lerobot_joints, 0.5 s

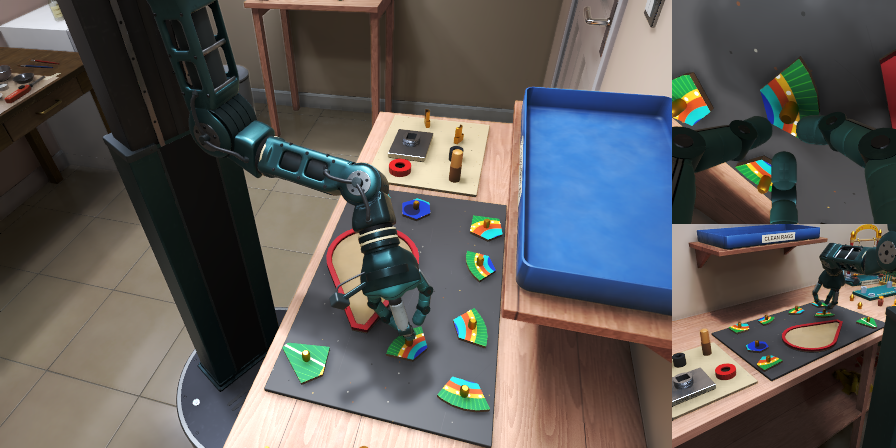R joints -19 -3 88 -45 -55 -96, 462 61 65, 30 9 -95, -70 69 -16, 21, tips 0 -19 152, 16 9 152, -16 9 152. Torso joints 836. Base. Camera 763 -339 723, -57 49 -66, 69 72 -6
{"j1.pos": -18.7, "j2.pos": -2.7, "j3.pos": 88.4, "j4.pos": -44.5, "j5.pos": -55.0, "j6.pos": -95.9, "grip.pos": 14, "thumb_x.pos": 0.0, "thumb_y.pos": -18.6, "thumb_z.pos": 151.9, "index_x.pos": 16.4, "index_y.pos": 9.5, "index_z.pos": 152.1, "middle_x.pos": -15.8, "middle_y.pos": 9.1, "middle_z.pos": 152.0, "t1.pos": 835.7, "forward.pos": 0.0, "left.pos": 0.0, "turn_left.pos": 0.0}

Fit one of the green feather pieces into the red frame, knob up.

{"j1.pos": -13.1, "j2.pos": 1.0, "j3.pos": 86.8, "j4.pos": -32.9, "j5.pos": -59.1, "j6.pos": -101.7, "grip.pos": 15, "thumb_x.pos": 0.0, "thumb_y.pos": -18.8, "thumb_z.pos": 151.9, "index_x.pos": 16.8, "index_y.pos": 9.9, "index_z.pos": 152.3, "middle_x.pos": -16.5, "middle_y.pos": 9.2, "middle_z.pos": 152.2, "t1.pos": 835.7, "forward.pos": -0.3, "left.pos": 0.0, "turn_left.pos": 0.0}
